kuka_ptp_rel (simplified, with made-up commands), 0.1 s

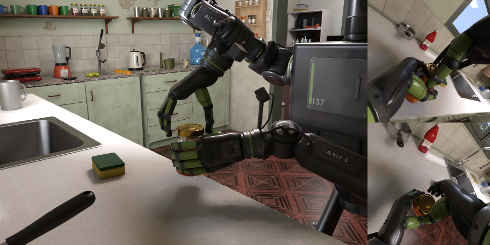R joints 127 25 -117 107 85 -85 107, 492 -127 137, -3 -2 -100, 85 -53 -1, 74, tips 15 2 125, 21 91 126, 4 90 126, -12 91 122, -27 92 108. L joints 53 19 -71 110 -2 -45 140, 494 -145 96, 18 -96 -20, -98 -18 0, 49, tips 15 -10 124, 20 -73 125, 4 -74 125, -13 -79 122, -28 -82 109. Torso joints 387. Camera 915 408 333, -59 -77 -26, -79 61 -2

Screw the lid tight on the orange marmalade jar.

R: PTP_REL {A1 0.78, A2 0.37, A3 0.66, A4 -0.45, A5 0.82, A6 -0.75, A7 -1.14}
R: GRIP(78.8)
L: PTP_REL {A1 -0.52, A2 0.04, A3 -0.03, A4 -0.44, A5 -0.54, A6 0.62, A7 -0.09}
L: GRIP(34.5)
